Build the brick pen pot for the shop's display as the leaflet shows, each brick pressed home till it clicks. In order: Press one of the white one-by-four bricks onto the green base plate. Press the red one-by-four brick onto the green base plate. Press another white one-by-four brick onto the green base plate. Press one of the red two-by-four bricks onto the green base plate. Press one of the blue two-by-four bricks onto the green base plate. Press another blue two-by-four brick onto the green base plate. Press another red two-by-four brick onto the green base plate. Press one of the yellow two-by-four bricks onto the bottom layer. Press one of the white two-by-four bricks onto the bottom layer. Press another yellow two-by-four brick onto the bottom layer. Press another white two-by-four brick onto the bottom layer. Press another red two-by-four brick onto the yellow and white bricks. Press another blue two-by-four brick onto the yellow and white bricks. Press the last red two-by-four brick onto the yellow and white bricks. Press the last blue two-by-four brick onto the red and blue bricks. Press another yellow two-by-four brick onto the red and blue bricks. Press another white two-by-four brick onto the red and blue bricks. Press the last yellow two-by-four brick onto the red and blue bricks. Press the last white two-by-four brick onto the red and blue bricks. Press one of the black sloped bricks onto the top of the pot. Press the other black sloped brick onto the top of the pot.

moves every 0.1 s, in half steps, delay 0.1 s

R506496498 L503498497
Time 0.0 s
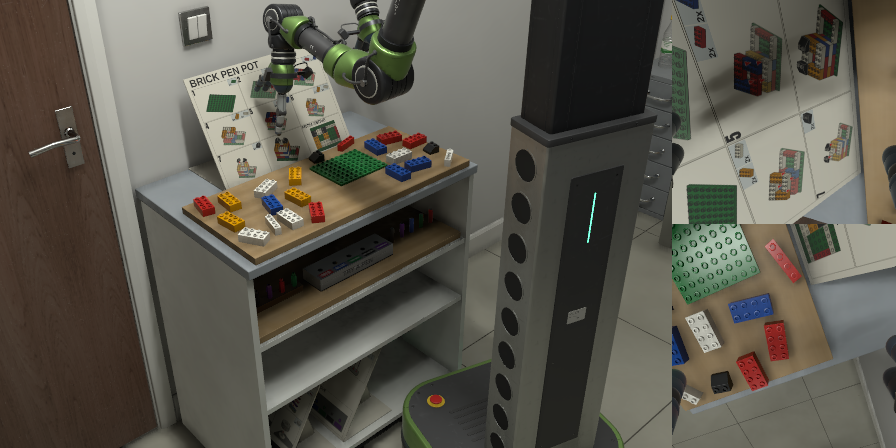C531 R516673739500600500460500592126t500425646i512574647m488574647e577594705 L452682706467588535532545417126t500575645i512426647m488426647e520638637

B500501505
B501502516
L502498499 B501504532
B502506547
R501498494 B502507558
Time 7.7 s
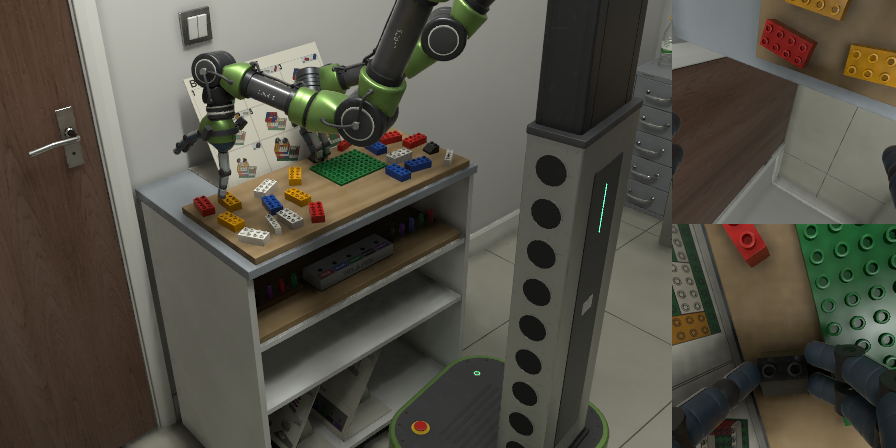C531 R479717714517598513551502414028t500477646i512522647m488522647e558630678 L419687632456588517565545438126t500575645i512426647m488426647e511643598

R503458500t500533483i500473489m500473489
R503470500t500531484i500474489m500474489
hold
hold
Ri500473489m500473489
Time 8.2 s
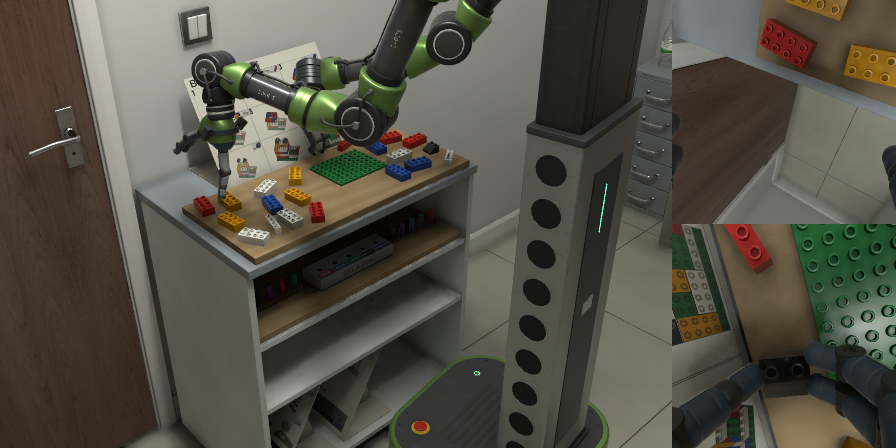C531 R479712714517598513551502414025t500479644i512521646m488521646e560632677 L419687632456588517565545438126t500575645i512426647m488426647e511643598

hold
R504496499500504503500
R511482491502520509500
R520468481504542515500
R532466466506572523500
R540474454507594530500
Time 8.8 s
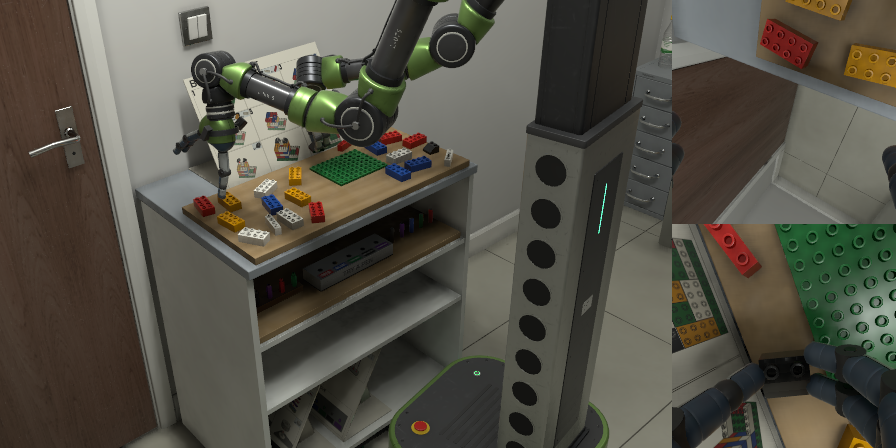C531 R481709712513599511534506406025t500479644i512521646m488521646e564634675 L419687632456588517565545438126t500575645i512426647m488426647e511643598

R543486449504610536500
R546494446501616538500
R545496447496618539500
R546498446492620540500
R545500447486620540500
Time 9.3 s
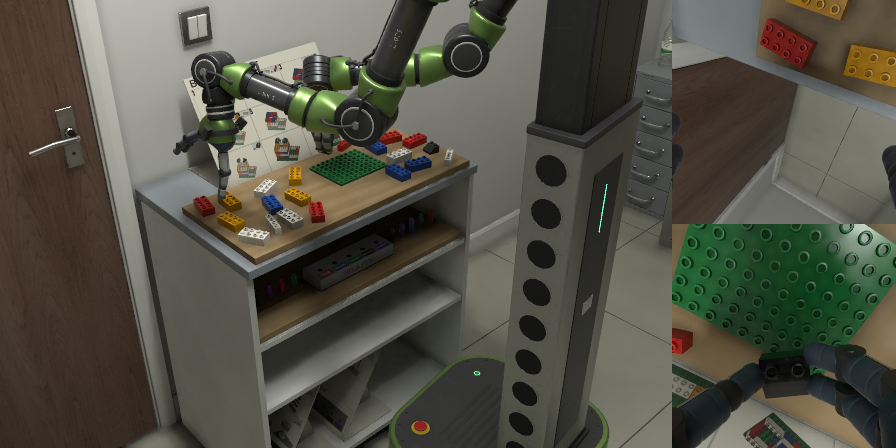C531 R489707702493599508458505409025t500479644i512521646m488521646e570638672 L419687632456588517565545438126t500575645i512426647m488426647e511643598

R545500447482618541500
R545502447476616540500
R543504446471616540500
R542506447463616536500
R542506444459616532500t500529486
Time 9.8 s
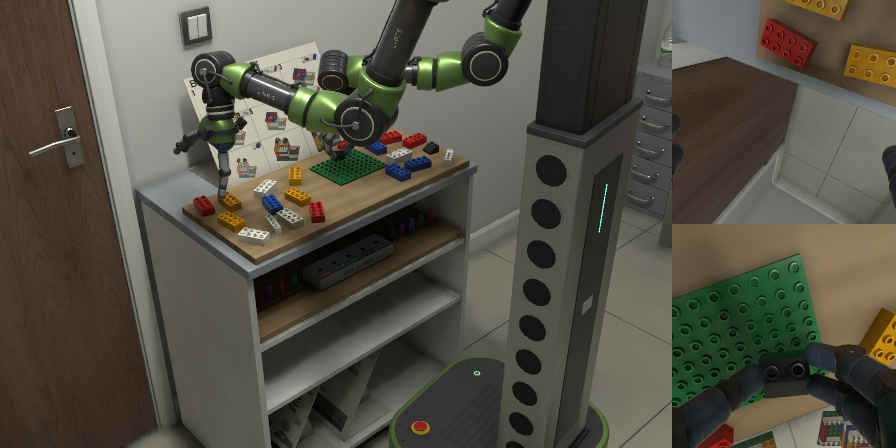C531 R496708691471595508409475468025t500479644i512521646m488521646e582644671 L419687632456588517565545438126t500575645i512426647m488426647e511643598

R544504443455616524500
R545500442450616515500
R548496442447616505500
R549494443446616495500
R551498442447614487500
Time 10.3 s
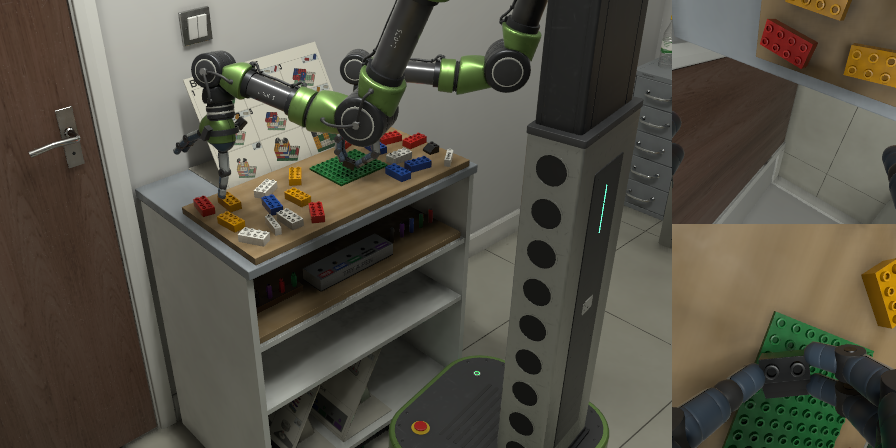C531 R504708680466594504419468549025t500479644i512521646m488521646e594647671 L419687632456588517565545438126t500575645i512426647m488426647e511643598

R549506443449612483500
R542522450456600482500
R534538459466582481500
R522548474479554487500
R514546486
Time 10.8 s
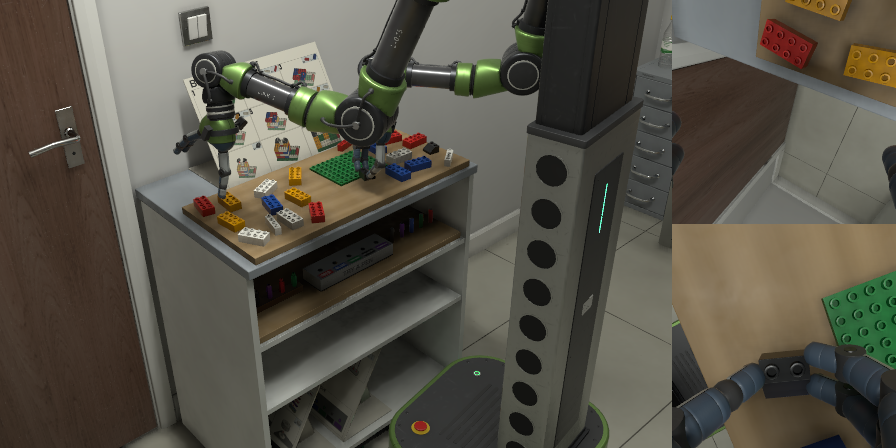C531 R512713671478597497464495593025t500479644i512521646m488521646e602649670 L419687632456588517565545438126t500575645i512426647m488426647e511643598

R508540494
R504530499497504500500
R503518500
hold
hold
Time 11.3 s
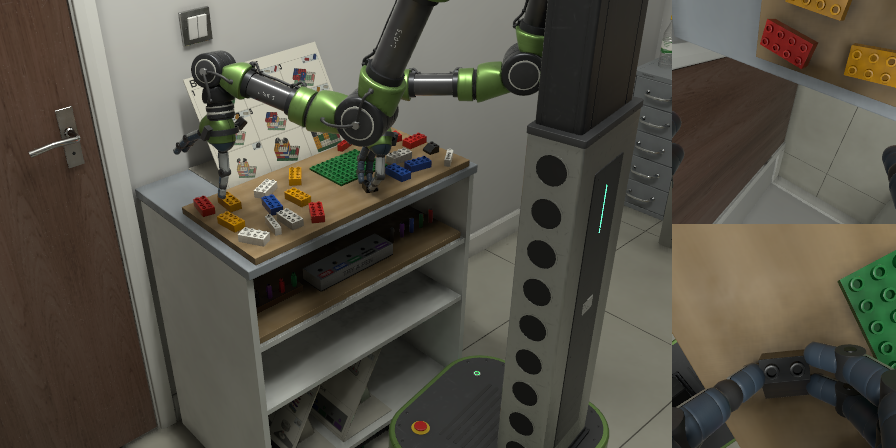C531 R513718670479598496469498595025t500479644i512521646m488521646e602649670 L419687632456588517565545438126t500575645i512426647m488426647e511643598

hold
R503504500t500522491i500479492m500479492 L514506498490520500500t500496500i500504500m500504500
Rt500508498i500493498m500493498 L527514495479542499500t500488500i500512500m500512500
Rt500499500i500501500m500501500 L549522493466568497500t500488500i500512500m500512500
Rt500498500i500502500m500502500 L563526492456588495500t500489500i500511500m500511500
R502500499t500497500i500503500m500503500 L572528492452600493500t500489500i500511500m500511500
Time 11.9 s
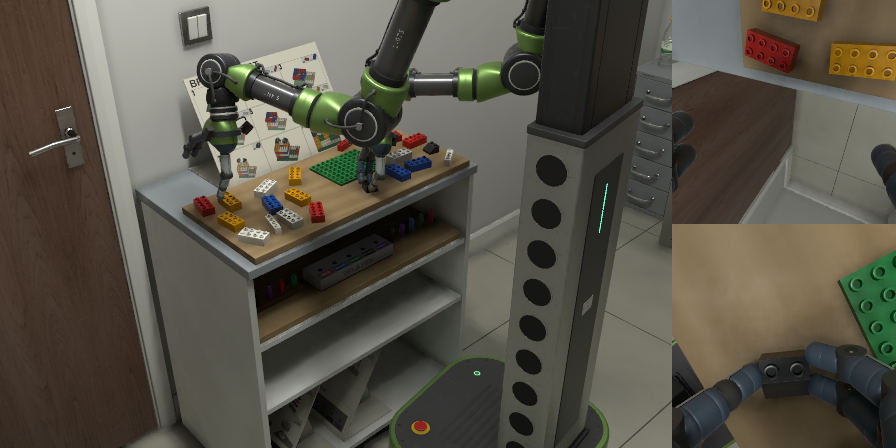C531 R513719670479598496469498595028t500478644i512523646m488523646e602649670 L424690631460590517548536420109t500564646i512438647m488438647e515645598

R503490500t500496500i500504500m500504500 L578532490453606490500t500489500i500511500m500511500
R504468502500502500500t500491501i500508500m500508500 L578532490456610487500t500489500i500511500m500511500
R515448508499508498500t500493501i500506500m500506500 L579532489459612485500t500489500i500511500m500511500
R541428531495526497500 L579532489463614484500t500489500i500511500m500511500
R573418556492548494500t500498500 L579534489466614481500t500489500i500511500m500511500
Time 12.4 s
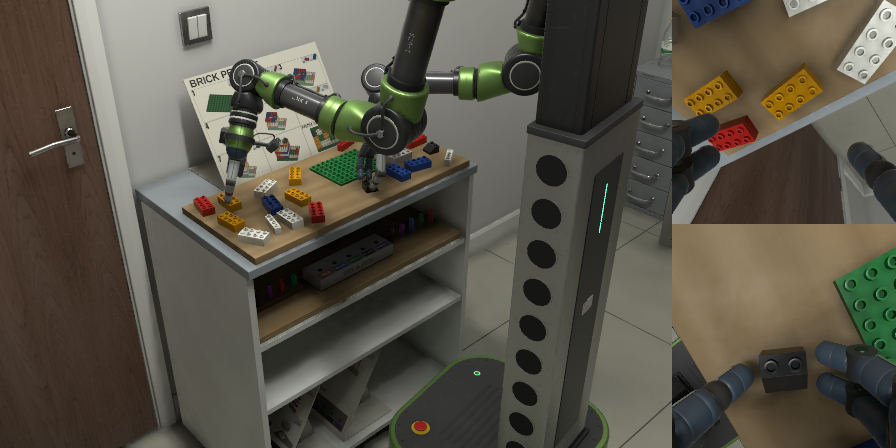C531 R514714671479598496471498596044t500469645i512530647m488530647e605649670 L438696630479597512481508402077t500548646i512453647m488453647e528648593

R599422582488566492500 L578534490473616481500t500489500i500512500m500512500
R617432597485578489500t500499500 L575532490478614479500t500489500i500512500m500512500
R625442607487584487500 L568528491483602480500t500488500i500512500m500512500
R628448610487588487500 L556524492489586483500t500491498i500507499m500507499
R628452610488590486500 L536516493493556488500t500497500i500503500m500503500
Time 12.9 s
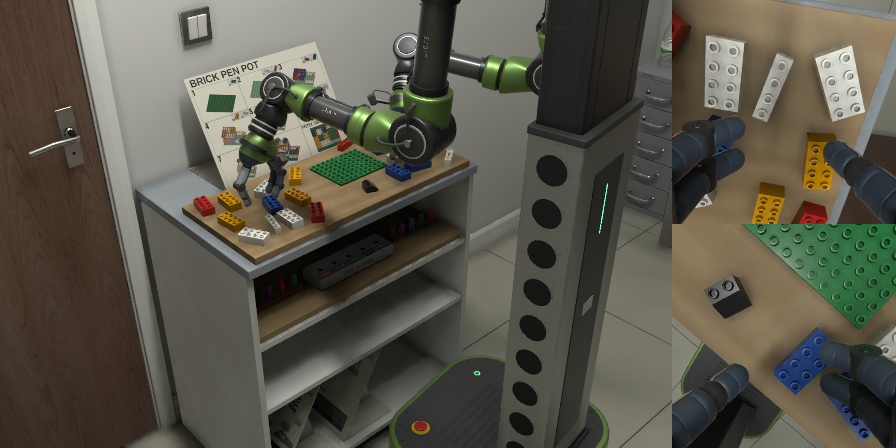C531 R533700688483598496517507598046t500468645i512531647m488531647e621649663 L453703628499600503419501441044t500531646i512470647m488470647e539649586

R628454610490590488500 L520510496498530494500t500492498i500506499m500506499
R629456608491590486500 L507504496500512497500t500484495i500513497m500513497
R631456607494592487500 L504500499t500496499i500503499m500503499
R634456605494592487500 Lt500505502i500497501m500497501
R637454602494592487500 L502498499
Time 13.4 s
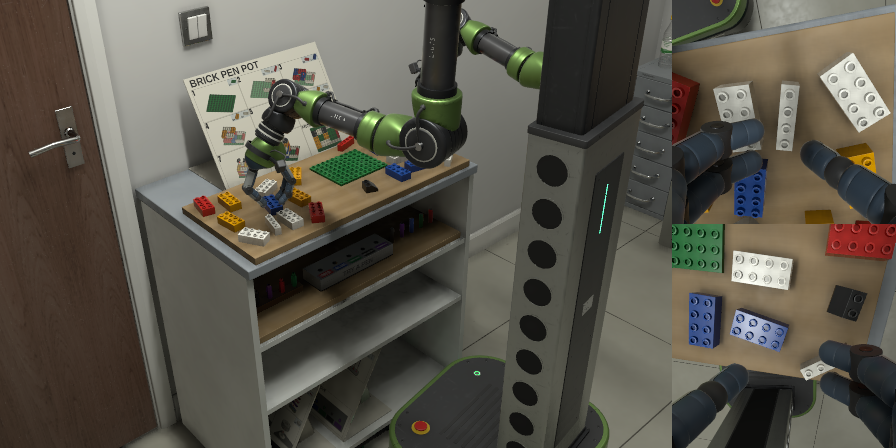C531 R558691710489599497571510570046t500468645i512531647m488531647e624648652 L457705627503600502410504457024t500520643i512479645m488479645e541649584

R640454597497592487500
R645454590497592487500
R652456574500590487500 Lt500501500
R656456560500588487500
R645462546501578489500
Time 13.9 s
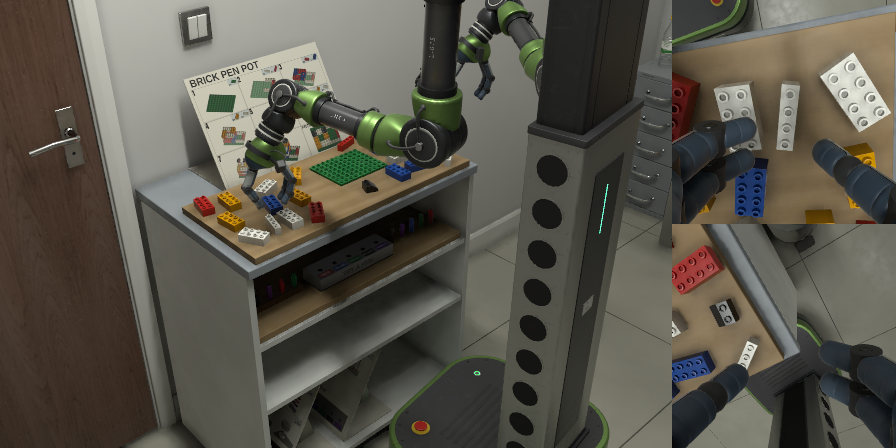C531 R585682728495600499599505516046t500468645i512531647m488531647e616647648 L456705627503600502410504457037t500528646i512474647m488474647e541649584

R622468537500566490500
R582480523499544493500
R546488514
hold
hold
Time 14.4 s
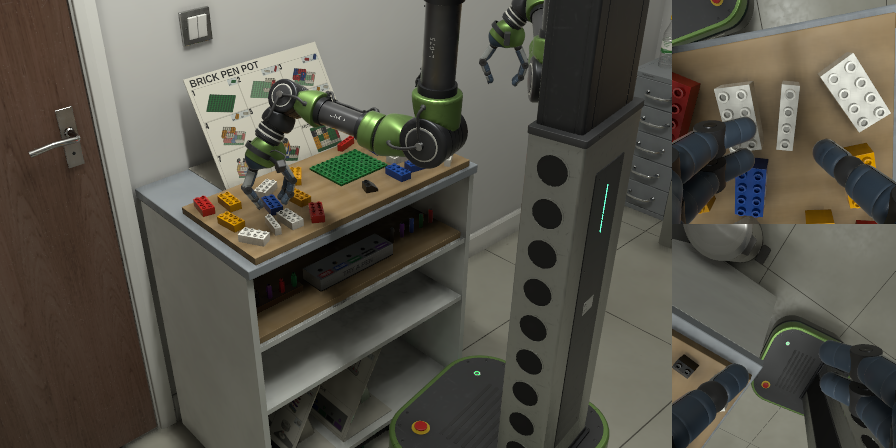C531 R604678734499600499598501481046t500468645i512531647m488531647e612648649 L457705627503600502410504457037t500528646i512474647m488474647e541649584

hold
R502498499502500499500
hold
hold
L503498497
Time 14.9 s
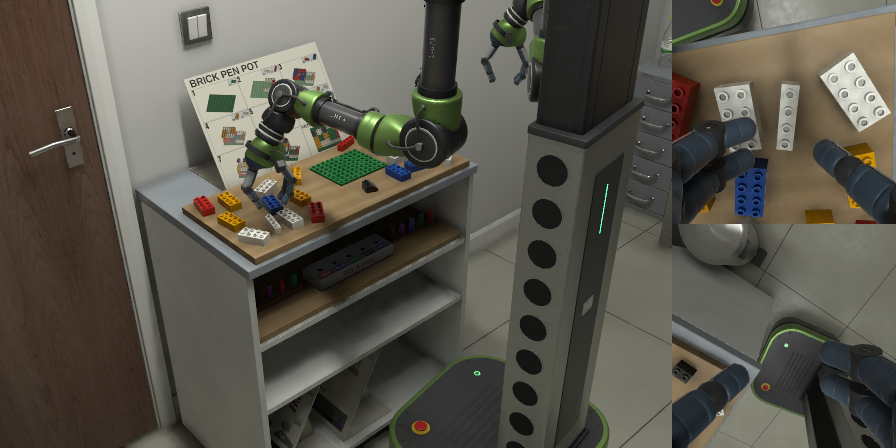C531 R604677734500600500598500480046t500468645i512531647m488531647e612648649 L457705627503600502410504457037t500528646i512474647m488474647e541649584

hold
hold
L503498497
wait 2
L492524494489500522500
L482550491481498539500
L485558492482500538500
L489548493489500525500
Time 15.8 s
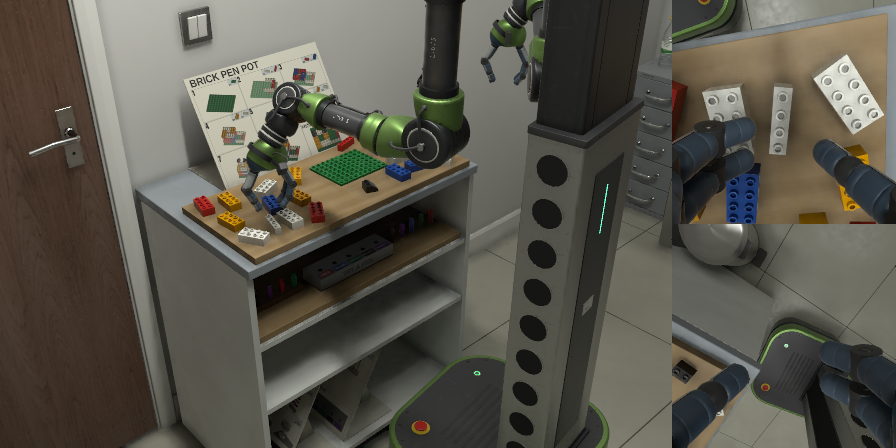C531 R604677734500600500598500480046t500468645i512531647m488531647e612648649 L455709626492600496410491457037t500528646i512473647m488473647e543649583

L489528493
L485514492
L480504488
L480500488
L488496492
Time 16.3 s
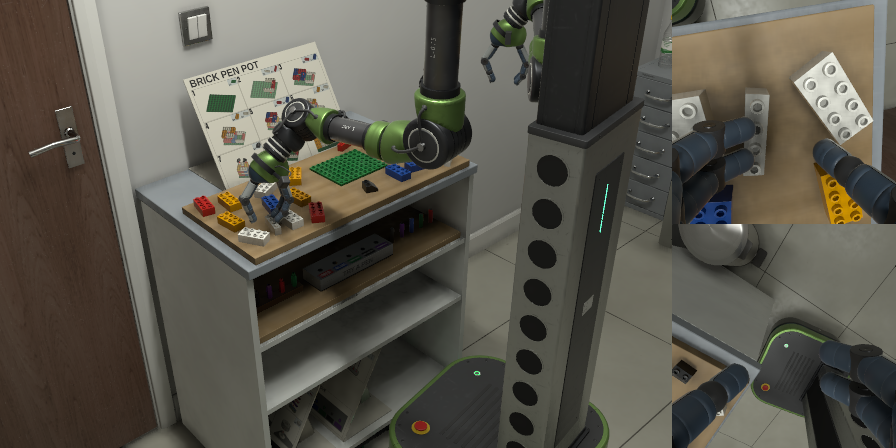C531 R604677734500600500598500480046t500468645i512531647m488531647e612648649 L452713625485599493411483457038t500528646i512472647m488473647e543649583

L499492496500500497500i500501500m500501500
L510486502509500480500
L517478504516500463500
L515478506517500465500
L511484504512500477500
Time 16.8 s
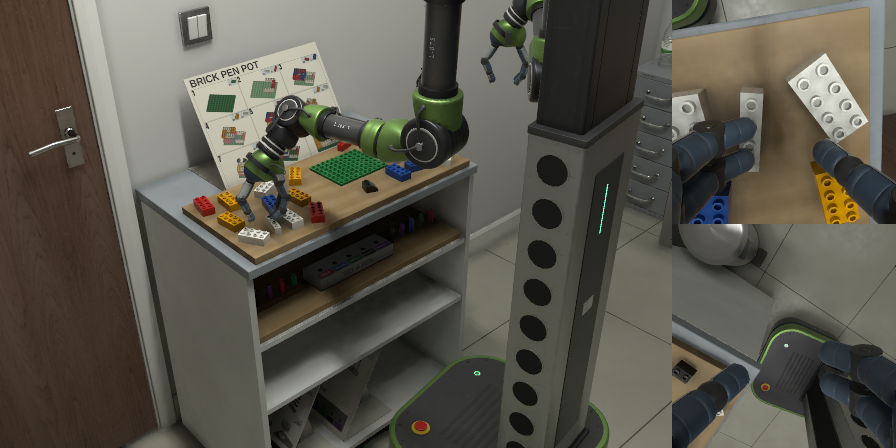C531 R604677734500600500598500480046t500468645i512531647m488531647e612648649 L452711625496600497410495456037t500528646i512473647m488474647e541649585

hold
hold
hold
hold
L512476505
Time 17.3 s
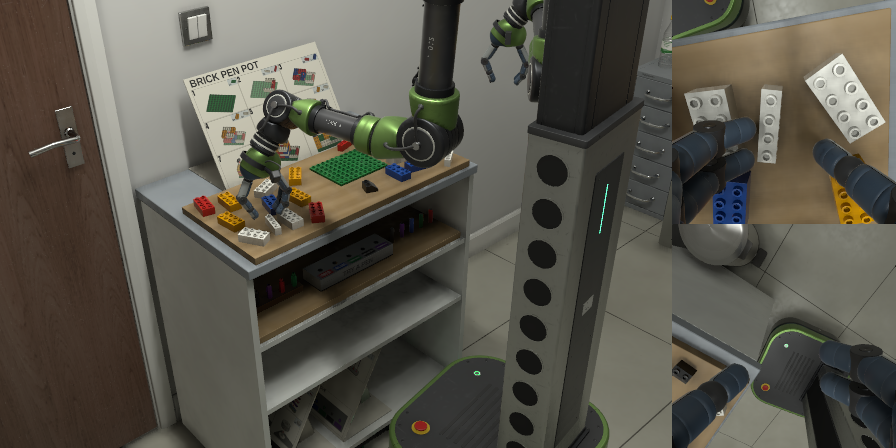C531 R604677734500600500598500480046t500468645i512531647m488531647e612648649 L453710626503600501410503457037t500528646i512473647m488474647e540649585

L523458509
L523458509
hold
L508488501
hold
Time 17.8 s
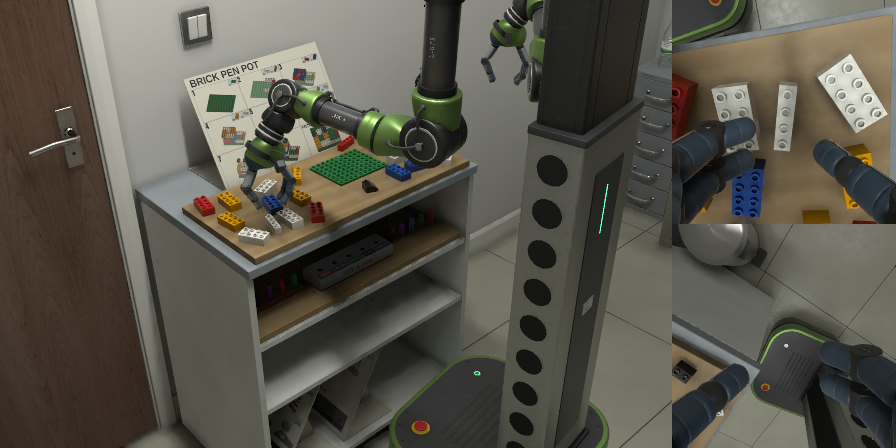C531 R604677734500600500598500480046t500468645i512531647m488531647e612648649 L456704627503600501410503457037t500528646i512473647m488474647e541649584

hold
hold
L491528495491500520500
L485552492482500538500
L486560493482500538500
L491548495
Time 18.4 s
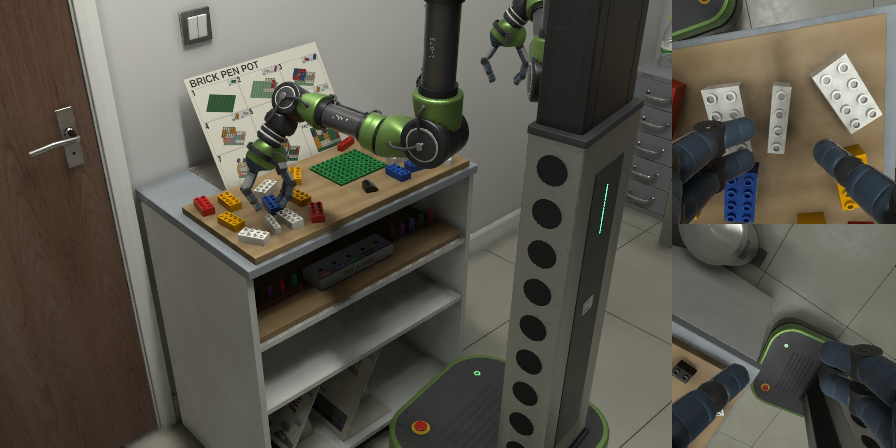C531 R604677734500600500598500480046t500468645i512531647m488531647e612648649 L455709626492600496410491456037t500528646i512473647m488474647e543649583

L489528493
L484514490
L479504487
L480500488
L488496492
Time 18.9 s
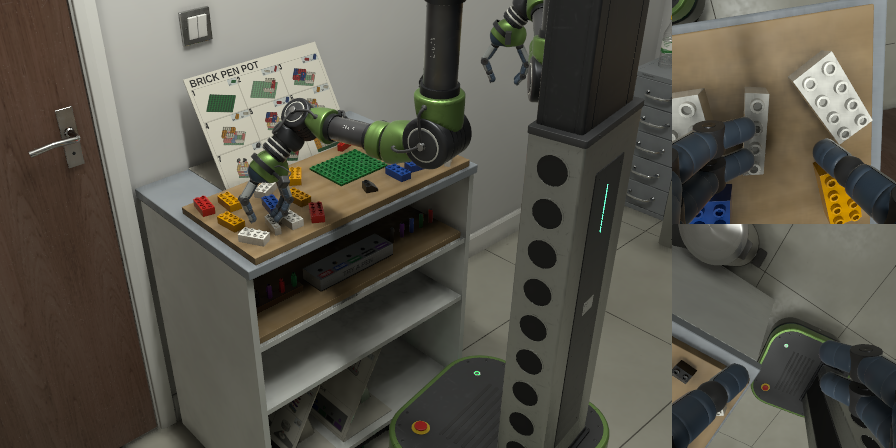C531 R604677734500600500598500480046t500468645i512531647m488531647e612648649 L451713625485599493411483457038t500528646i512473647m488473647e542649584

L497494497500500497500
L508486501509500480500
L515478506518500462500
L515478506519500463500
hold
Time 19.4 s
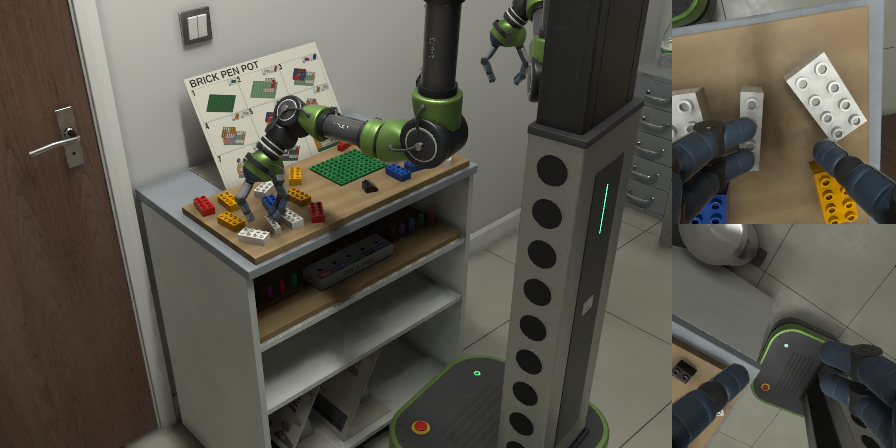C531 R604677734500600500598500480046t500468645i512531647m488531647e612648649 L452711625496600498410496456037t500528646i512473647m488474647e540649585

hold
hold
hold
hold
L515476506
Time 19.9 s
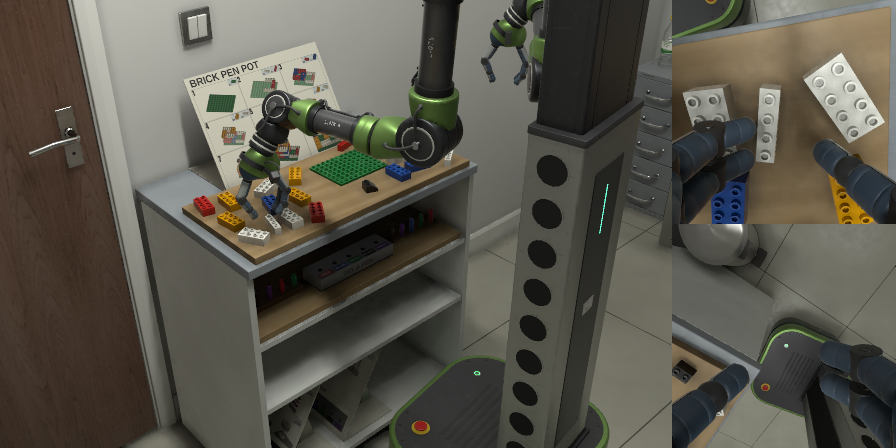C531 R604677734500600500598500480046t500468645i512531647m488531647e612648649 L453710626503600502410504456037t500528646i512473647m488474647e539649586

L526456510
L526456510
L518472506
hold
hold
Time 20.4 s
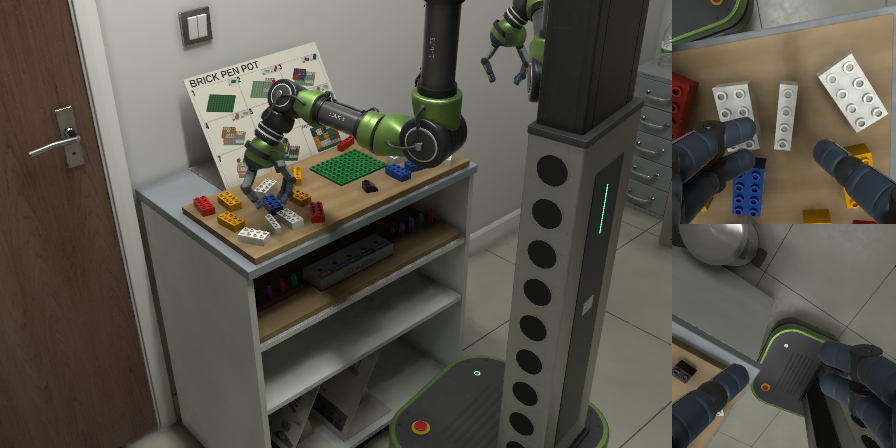C531 R604677734500600500598500480046t500468645i512531647m488531647e612648649 L456704627503600502410504456037t500528646i512473647m488474647e541649584

hold
hold
L492528494489500522500
L485552492481500539500
L488560492482502538500
L491548495
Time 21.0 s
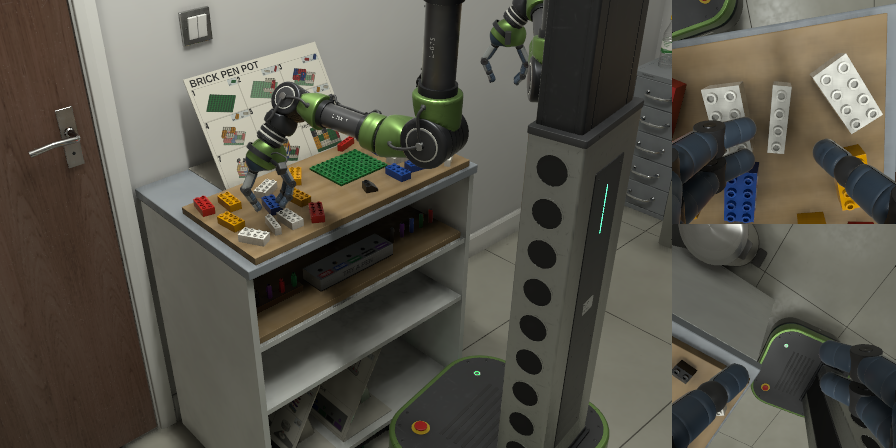C531 R604677734500600500598500480046t500468645i512531647m488531647e612648649 L455709626492600495411491456037t500528646i512473647m488474647e543649583

L489528493496502511500
L484514490
L478504489
L480500488
L488498492
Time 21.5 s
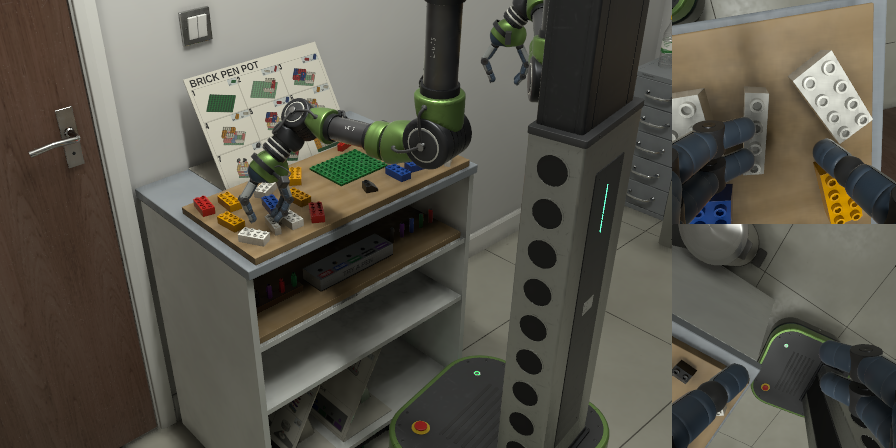C531 R604677734500600500598500480046t500468645i512531647m488531647e612648649 L452714625485599493411483458038t500528646i512473647m488473647e543649583

L497494497500500497500
L508486501509498480500
L515478506518500462500m500499500
L515478506517500465500
hold
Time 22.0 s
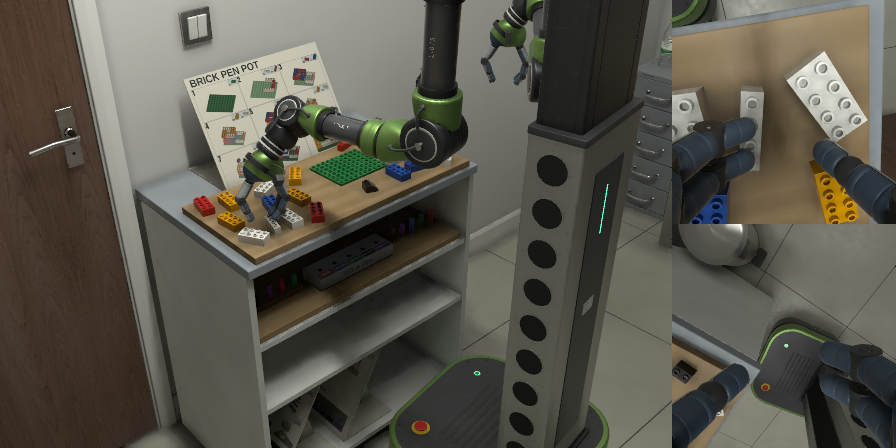C531 R604677734500600500598500480046t500468645i512531647m488531647e612648649 L452711625496600498410496456037t500528646i512473647m488474647e540649585

hold
L503496500502500496500
hold
hold
L514476504
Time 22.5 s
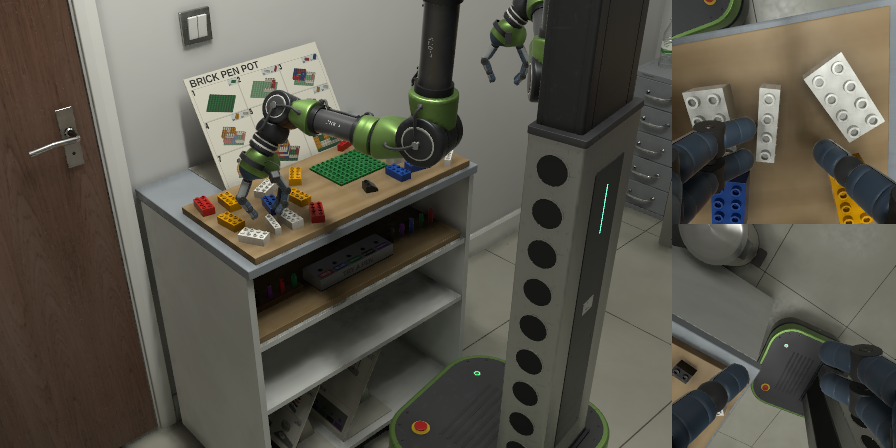C531 R604677734500600500598500480046t500468645i512531647m488531647e612648649 L453710626503600501410504457037t500528646i512473647m488473647e539649586

L526456510
L526456510
R503500497 L518472506
hold
hold
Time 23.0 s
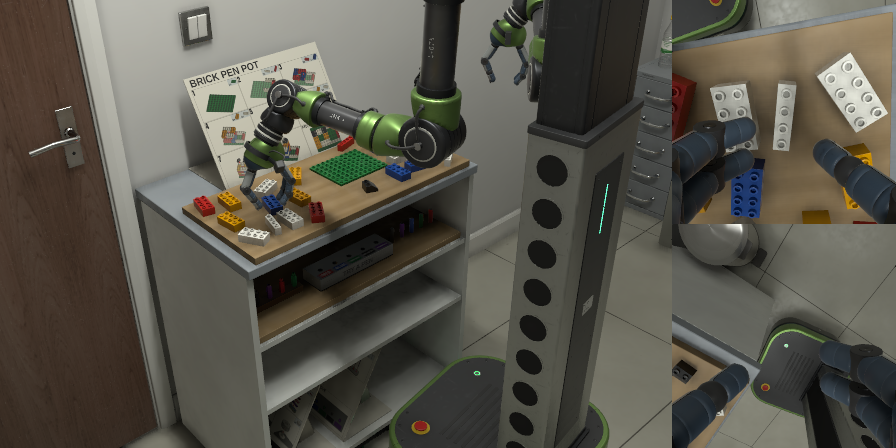C531 R605677734500600500598500480046t500468645i512531647m488531647e612648649 L456705627503600501410503457037t500528646i512473647m488473647e541649585

hold
L492528494491500520500
L485552492482500538500
L488560492482500538500
L491546495
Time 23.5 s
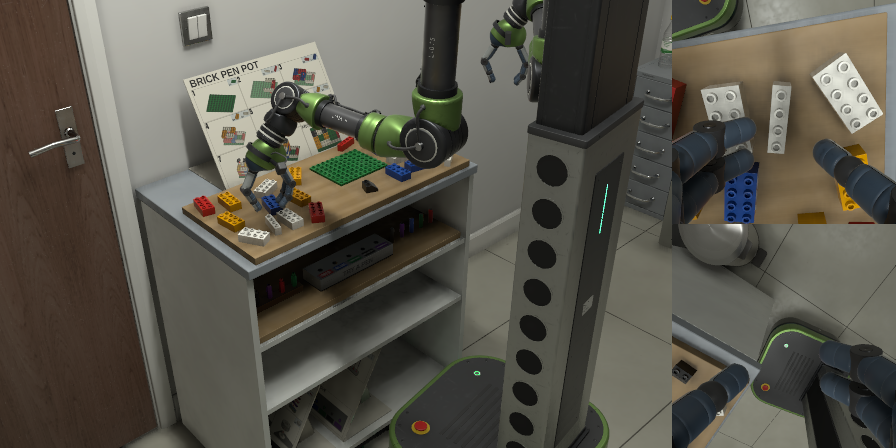C531 R604678734500600500598500480046t500468645i512531647m488531647e612648649 L455709626493600496410491456037t500528646i512473647m488473647e543649583

L489528493
L484514490499502506500
L480506488
L480500488
L488496492
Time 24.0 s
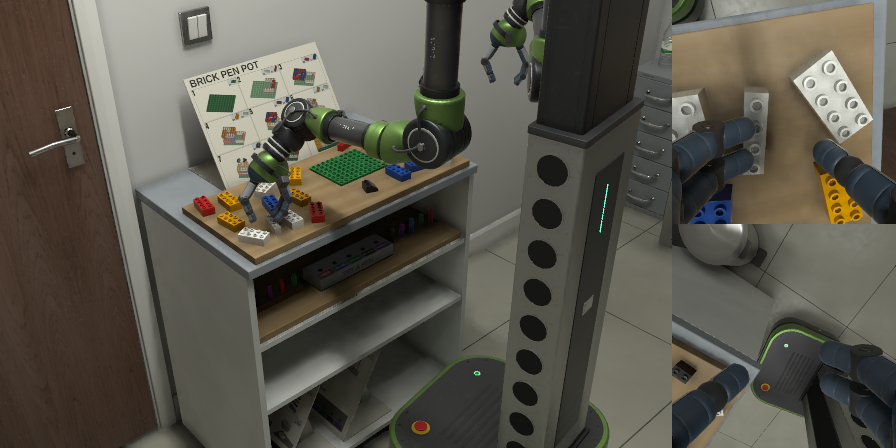C531 R605678734500600500598500480046t500468645i512531647m488531647e612648649 L452713625485599493411483458038t500528646i512473646m488473646e542649584

L496492495502498496500m500501500
L508486501509498480500
L515478506518500462500
L515478506517500465500
L511484504
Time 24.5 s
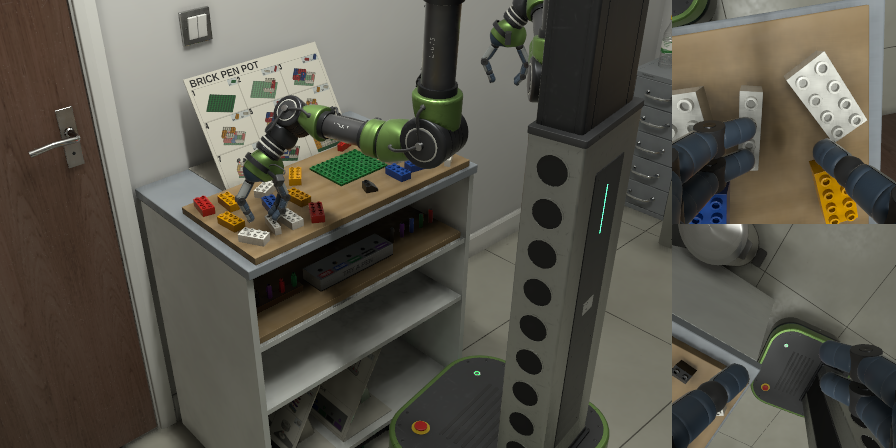C531 R604678734500600500598500480046t500468645i512531647m488531647e612648649 L452711625496600498410496456037t500528646i512473647m488474646e540649585

hold
hold
L502498499502500499500
hold
hold
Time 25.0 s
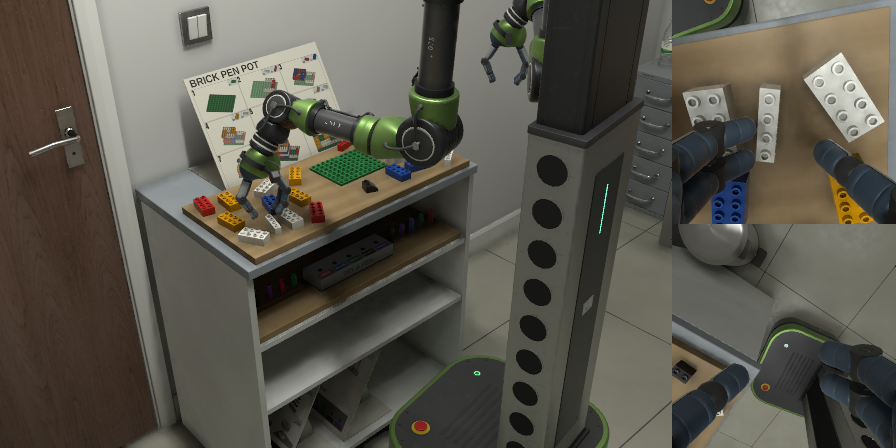C531 R604678734500600500598500480046t500468645i512531647m488531647e612648649 L453710626503600502410503457037t500528646i512473647m488474646e540649586

L515476506
L525458511
L525458511
L518472506
hold
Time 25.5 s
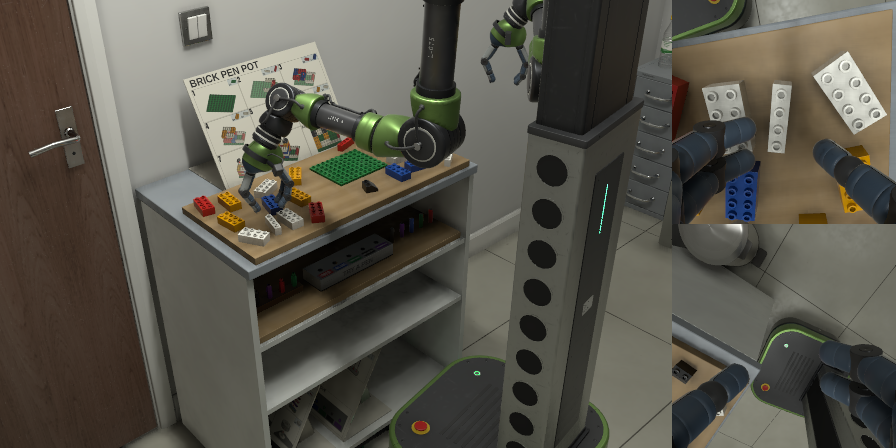C531 R604678734500600500598500480046t500468645i512531647m488531647e612648649 L456705627503600502410503457037t500528646i512473647m488474646e541649585

hold
hold
hold
L502500499503480503500t500508500i500492500m500491500
L502500499504454507500t500517500i500483500m500483500
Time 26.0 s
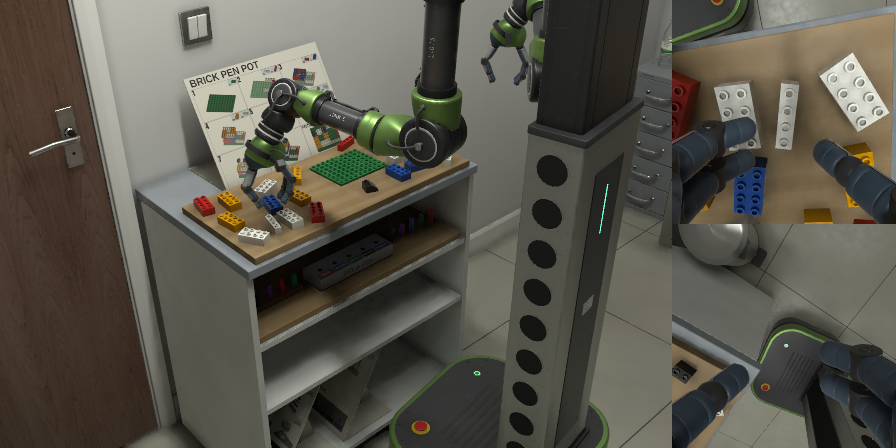C531 R604678734500600500598500480046t500468645i512531647m488531647e612648649 L456704627503600502411503455039t500529646i512472647m488473646e541649585

L503500497507424512500t500522500i500477500m500477500
L503498497512402514500
L503498497517388514500
L503498497520382515500
L502498496524380514500
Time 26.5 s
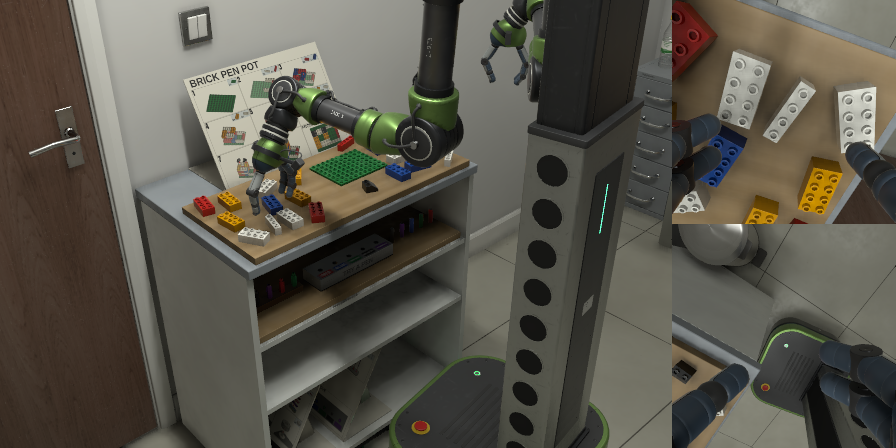C531 R604678734500600500598500480046t500468645i512531647m488531647e612648649 L457704627491599509454504411083t500551646i512450647m488450646e539649586

L502500496529380513500t500501500
L503502495535382510500
L503502495539382509500
L503502495544384505500
L503504495547386503500
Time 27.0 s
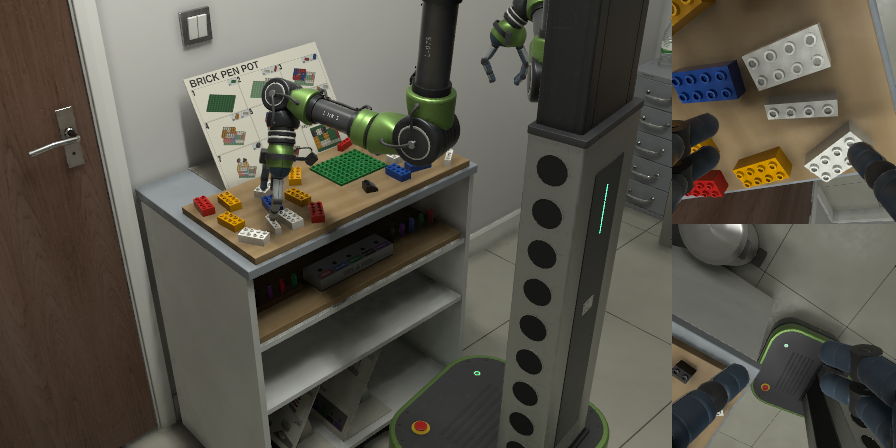C531 R604678734500600500598500480046t500468645i512531647m488531647e612648649 L456705627472594517530526408084t500551646i512450647m488450646e539649586

L503504497547386497500
L502502499546386493500
L503500500544386484500
L503498500540386477500
L503496500537386469500
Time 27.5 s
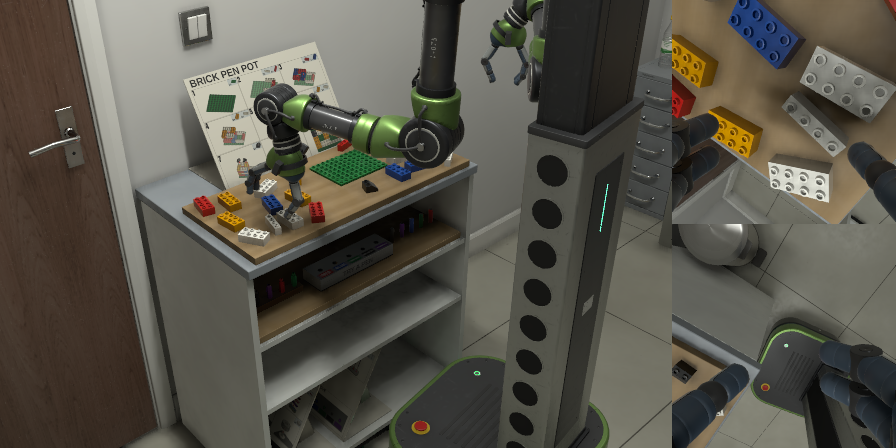C531 R604678734500600500598500480046t500468645i512531647m488531647e612648649 L456705628462590519584543467084t500551646i512450647m488450646e540649585

L502494499533386465500
L502494499529386460500
L499494498526386460500
L499494498524386460500
L500496497519384461500
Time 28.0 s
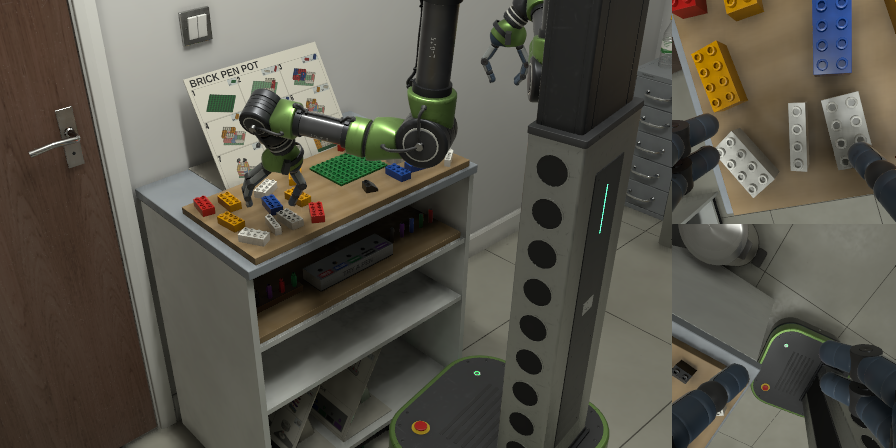C531 R604678734500600500598500480046t500468645i512531647m488531647e612648649 L456705628473596512587519545084t500551646i512450647m488450646e538649586

L502498499516382463500
L502498499512382467500
L502498499508380470500
L502498499505380472500
L501498502504378476500
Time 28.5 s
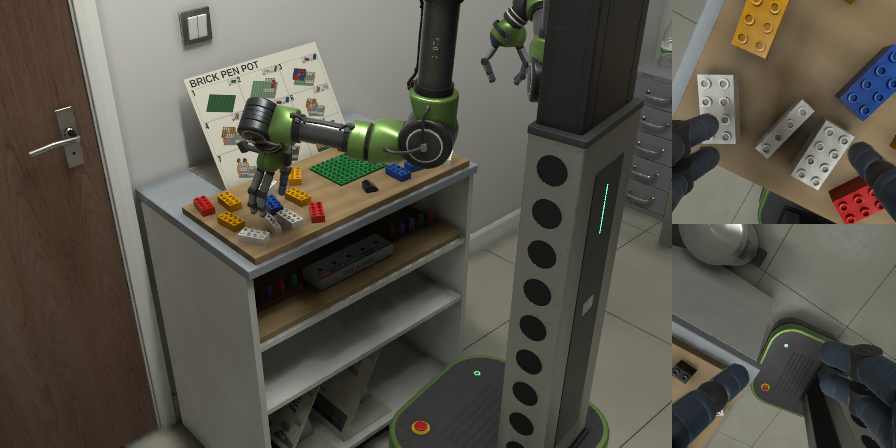C531 R604678734500600500598500480046t500468645i512531647m488531647e612648649 L456705627489599504529500596084t500551646i512450647m488450646e540649585

L501498502502380480500
L501498502500392484500
L501496502500412487500
L503498500499442493500
L503498500500468497500
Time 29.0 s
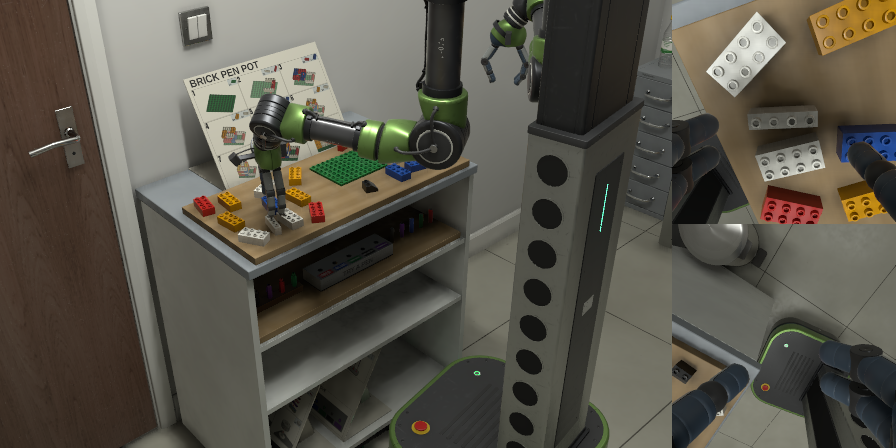C531 R604678734500600500598500480046t500468645i512531647m488531647e612648649 L456705627500600500462500593084t500551646i512450647m488450646e545649583

hold
hold
hold
hold
L503532497t500497500i500504500m500505500
L502564496t500496500i500505500
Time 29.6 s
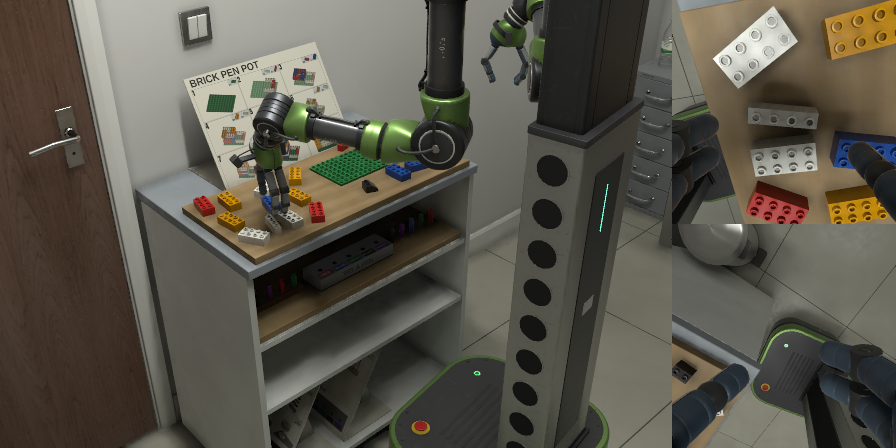C531 R604678734500600500598500480046t500468645i512531647m488531647e612648649 L457705627500600500457500590084t500551646i512450647m488450646e545649583

L502580496t500496500m500506500
L502574496t500496500i500505500m500505500
L502550499t500496500i500505500m500505500
L502526499500498500500t500496500i500505500m500505500
Lt500495500i500505500m500505500
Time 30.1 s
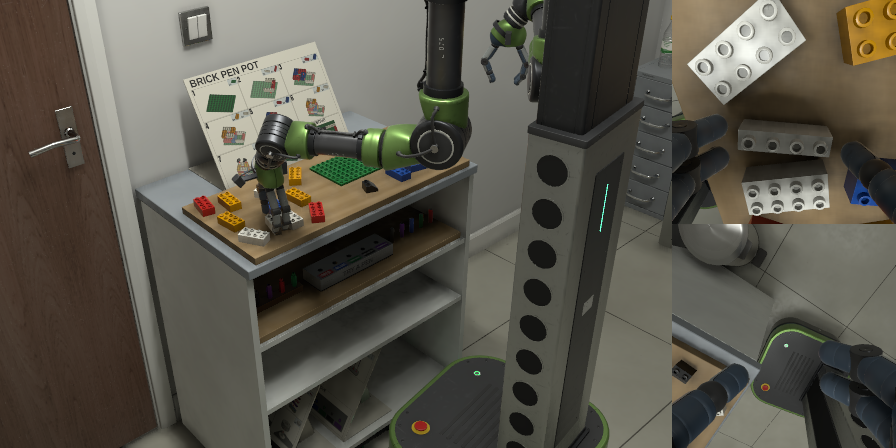C531 R604678734500600500598500480046t500468645i512531647m488531647e612648649 L457717627501600500457501590071t500545646i512457647m488458646e545649583

Lt500495500i500505500m500505500
Lt500495500i500505500m500505500
L502496499t500495500i500505500m500505500
L502476499t500499500i500505500m500505500
L502456499t500494499
